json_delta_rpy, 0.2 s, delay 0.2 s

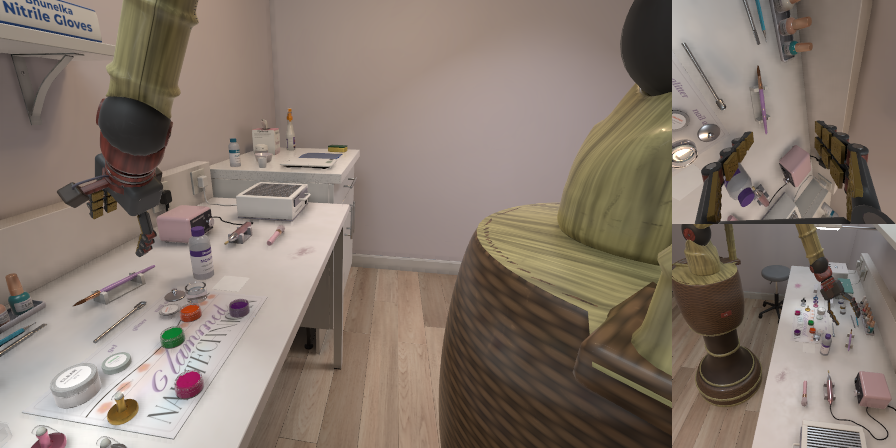R 683 402 145, 69 13 -72, 62 41 67, 95. Camera -33 423 373, 77 -55 -34, -58 -82 0

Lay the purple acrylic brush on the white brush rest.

{"arm": {"position": {"x": 0.2, "y": 0.3, "z": 0.7}, "rotation": {"roll": 0.1, "pitch": -0.4, "yaw": 0.0}, "grip": 1.00}}
